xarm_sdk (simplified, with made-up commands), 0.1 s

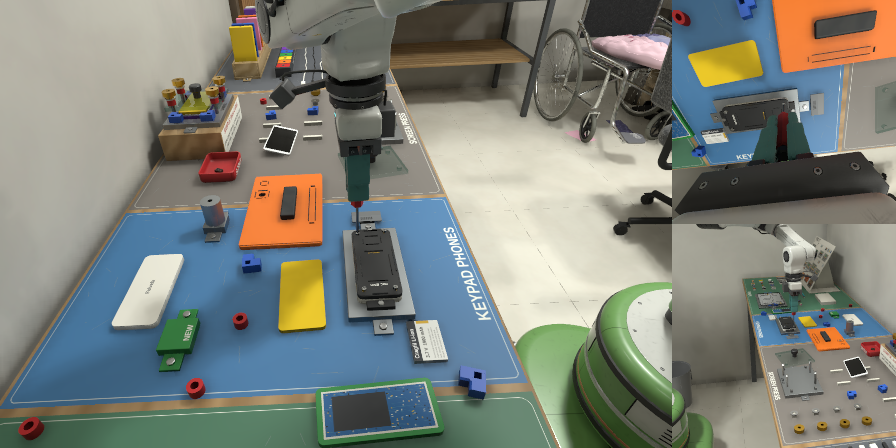R 637 1 908, 0 0 -100, 6 -100 0, 15. Base. Camera 660 476 1208, 1 -79 -61, -100 1 -4
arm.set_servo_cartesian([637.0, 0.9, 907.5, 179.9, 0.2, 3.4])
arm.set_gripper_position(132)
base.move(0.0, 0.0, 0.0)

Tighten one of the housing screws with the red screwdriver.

arm.set_servo_cartesian([636.8, 1.2, 906.3, 179.9, 0.2, -2.6])
arm.set_gripper_position(0)
base.move(0.0, 0.1, 0.0)
